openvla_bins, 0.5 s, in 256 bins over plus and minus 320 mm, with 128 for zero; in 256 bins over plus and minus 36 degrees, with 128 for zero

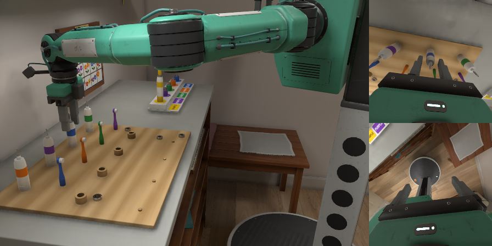R 309 -419 1287, -1 93 38, 53 -31 79, 110. L -317 1 901, -1 93 38, 17 -37 91, 41. Base. Camera 426, 2 -93 -38

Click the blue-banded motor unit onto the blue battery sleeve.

128 128 128 128 128 128 255 128 138 132 128 128 128 96 128 128 128
